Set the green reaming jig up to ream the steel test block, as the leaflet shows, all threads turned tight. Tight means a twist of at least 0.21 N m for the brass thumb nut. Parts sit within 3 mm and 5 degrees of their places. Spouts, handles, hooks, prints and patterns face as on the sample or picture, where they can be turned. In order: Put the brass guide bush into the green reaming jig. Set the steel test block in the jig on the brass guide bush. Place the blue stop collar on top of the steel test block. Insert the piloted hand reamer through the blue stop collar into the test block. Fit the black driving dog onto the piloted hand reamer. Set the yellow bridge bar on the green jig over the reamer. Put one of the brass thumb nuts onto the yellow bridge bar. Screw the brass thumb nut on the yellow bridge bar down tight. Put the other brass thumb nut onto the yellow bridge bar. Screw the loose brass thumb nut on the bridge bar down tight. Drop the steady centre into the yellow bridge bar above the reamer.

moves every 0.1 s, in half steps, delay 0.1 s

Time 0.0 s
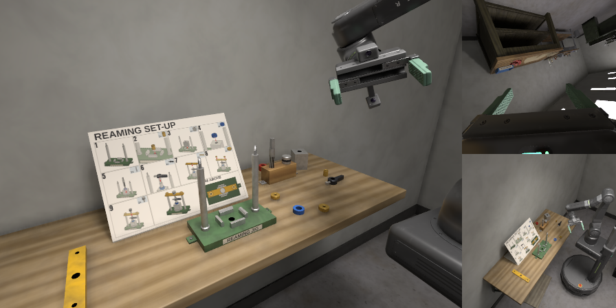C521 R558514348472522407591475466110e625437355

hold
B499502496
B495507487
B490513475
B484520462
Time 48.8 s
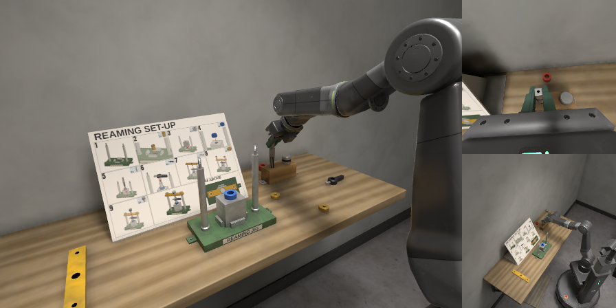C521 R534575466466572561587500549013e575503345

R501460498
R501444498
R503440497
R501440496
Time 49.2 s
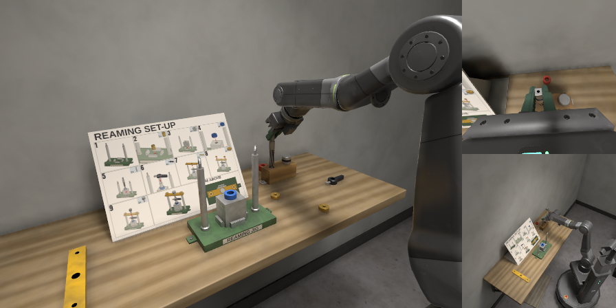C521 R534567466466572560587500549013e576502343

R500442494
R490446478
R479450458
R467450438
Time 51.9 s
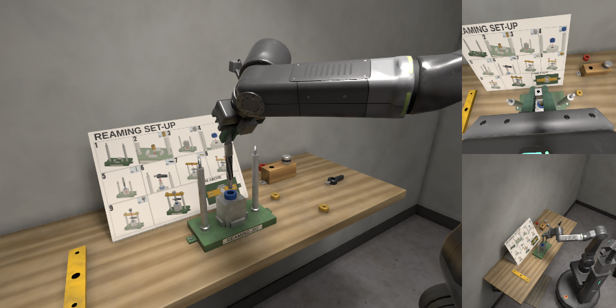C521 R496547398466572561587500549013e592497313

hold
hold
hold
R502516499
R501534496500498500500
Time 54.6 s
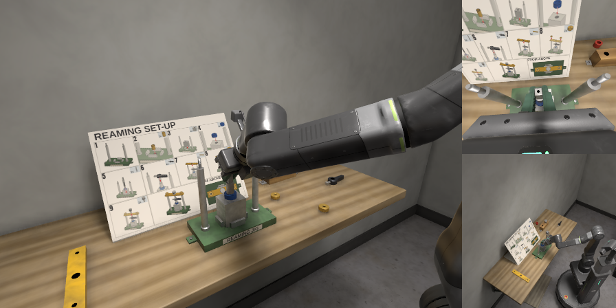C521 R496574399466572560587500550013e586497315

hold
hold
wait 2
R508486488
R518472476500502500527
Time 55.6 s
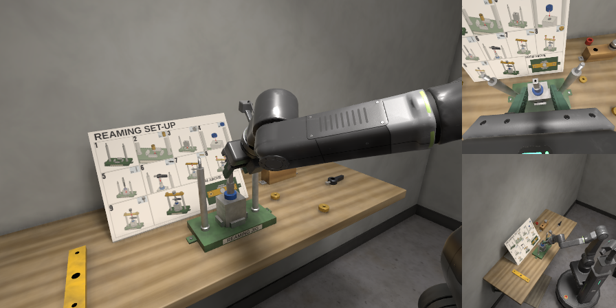C521 R502567392470574561590500545054e595497311

R601500526485532495500
R603510548483536495500
R597516561481540494500
R590520567478542496500
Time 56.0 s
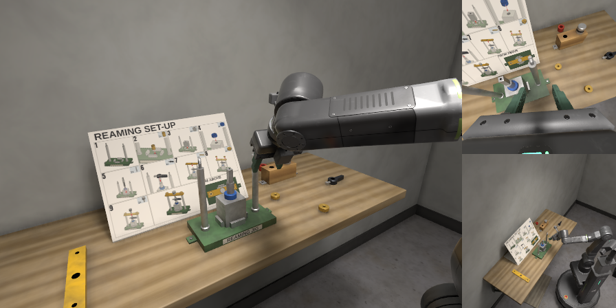C521 R523566395486581557597501523054e601498307

R586522574478542497500
R583524577479544500500
R581526577479544502500
R579526576479544502500
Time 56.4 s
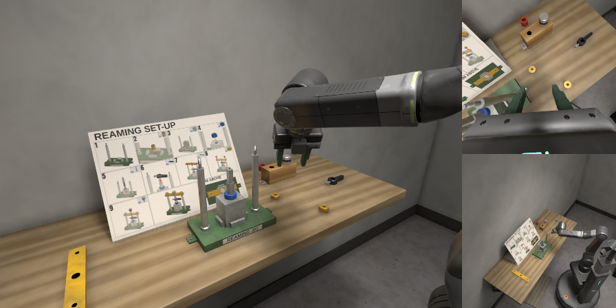C521 R541571410503590544600501491054e591497312

R579528576480546504500
R578530574479546506500
R576532573481544509500
R575536571483542509500
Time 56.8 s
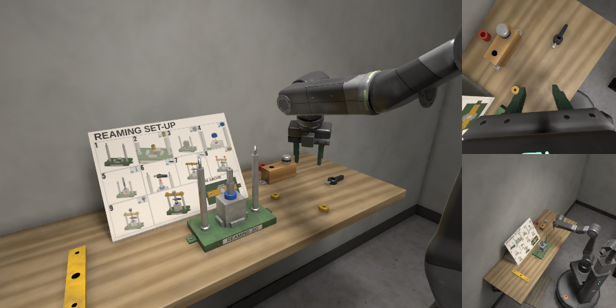C521 R558577426511596526591500459054e582498327

R575538569484540510500
R574540566484540512500
R573544564486538512500
R569548561488534511500
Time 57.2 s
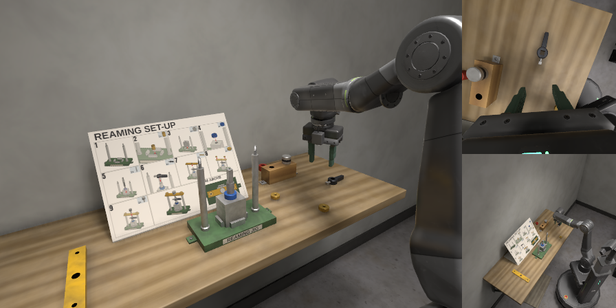C521 R574585442509599510574500433054e579503347

R562546550493528510500
R551544538495524509500
R531540522496516507500
R512538508497510503500
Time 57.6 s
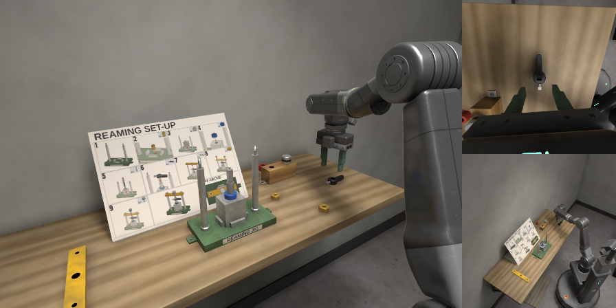C521 R588595453502600501557500418054e583510364

R502522501
hold
hold
hold
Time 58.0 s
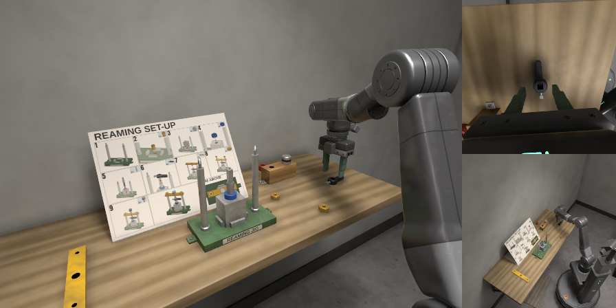C521 R589601455500600500553500415054e583512367

hold
R501498496
R499498496
hold
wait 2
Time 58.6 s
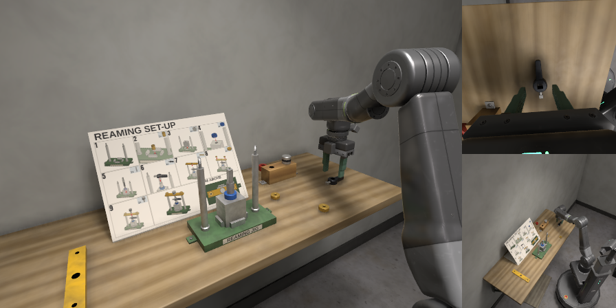C521 R589601454500600500553500415054e583512367

R501518496
R502538494
R502542494
R501532496
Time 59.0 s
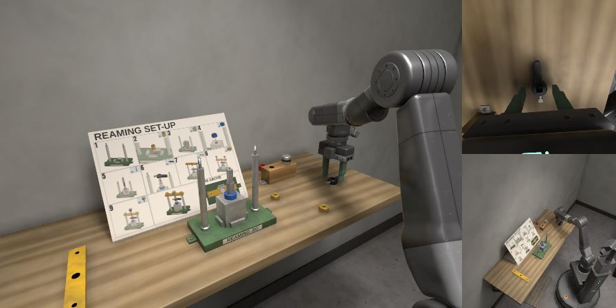C521 R589606454500600500553499415054e583512368

R501516498
hold
hold
R501498496502500501460
R501498498500500500460
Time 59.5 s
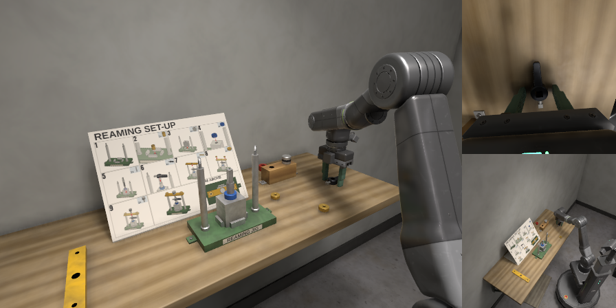C521 R589610454500600500553500415054e583513370

R501498498500500500460
hold
R501498498500500500465
hold
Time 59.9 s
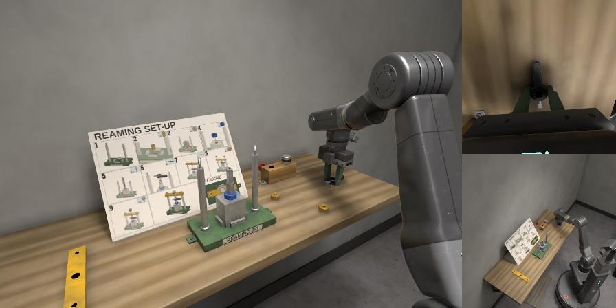C521 R589610454500600500553500415033e583513369

R501498498
hold
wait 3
R501478498
R499458496
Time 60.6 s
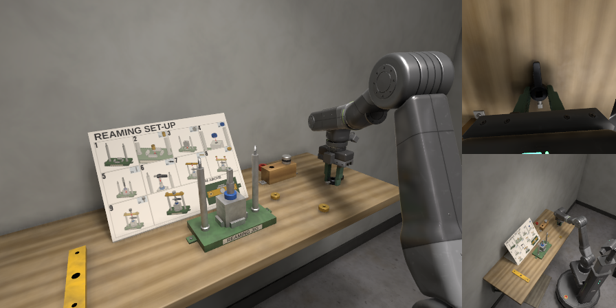C521 R589609454500600500553499415033e583513369

R487446488
R472442475
R454438459
R440438444
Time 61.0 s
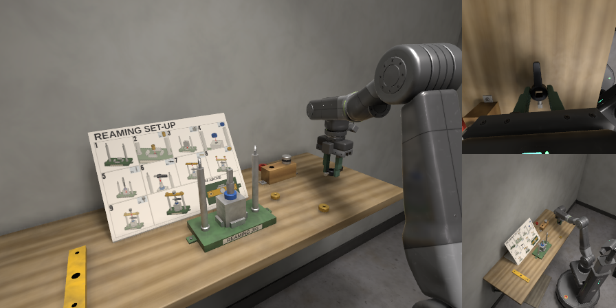C521 R585598450500600500553500415033e582510364

R432442436
R429446431499502502500
R429450431
R428452428500502500500
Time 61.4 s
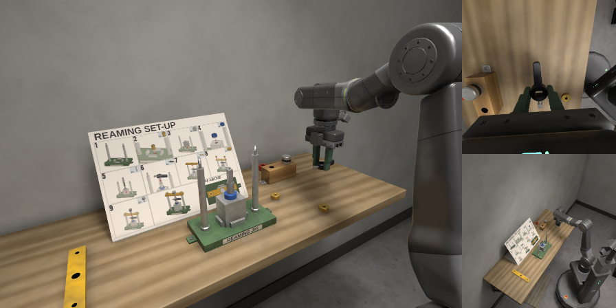C521 R570586436500600500553500415033e580504349

R428454428
R428456428
R426458427499502502500
R426458426
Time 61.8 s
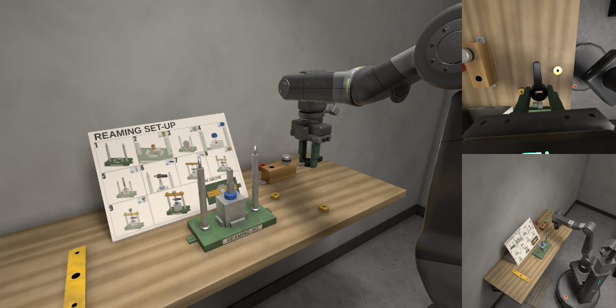C521 R554576421501600500552500415033e579500335

R426460426
R426460427498502499500
R423462429
R423462431
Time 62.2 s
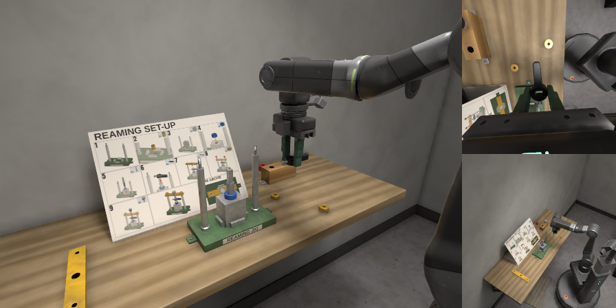C521 R537568405501600500551499414033e581498325

R420462434499502502500
R414464439
R409466449
R405470461
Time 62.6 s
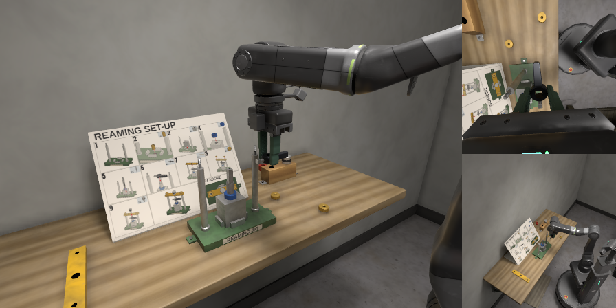C521 R519560391501600500550500413033e580498321

R410480487500502500500
R421492514
R441504536
R463514547
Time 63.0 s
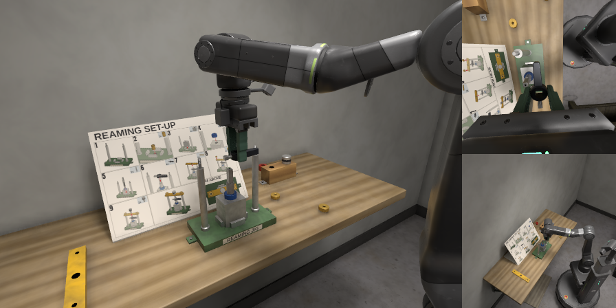C521 R500557390501600500549499413033e570500326

R483526535
R495530515
R501520502
hold
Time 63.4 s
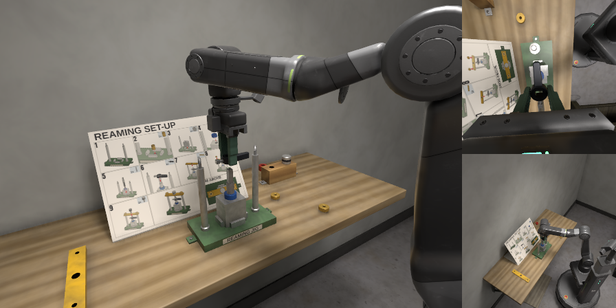C521 R497562396501600500549500413033e563502331

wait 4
R502498501
hold
hold
hold
R504514499
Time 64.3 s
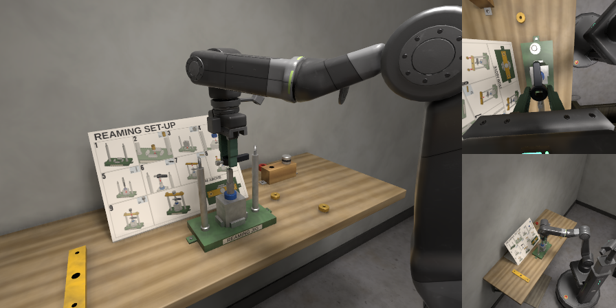C521 R497563396501600500549500413033e563502332

R506530500
R506532502
R504526501
R502522501
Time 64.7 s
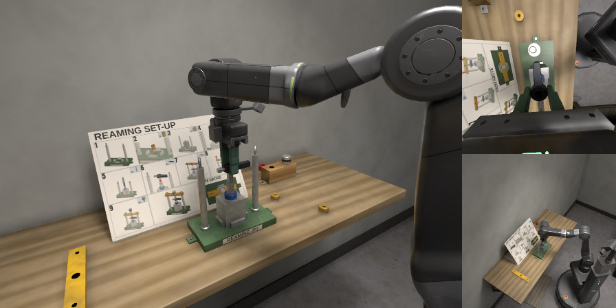C521 R497569396500600500549500413033e563502332

R502520499
R502518499
R502518499
R502518501
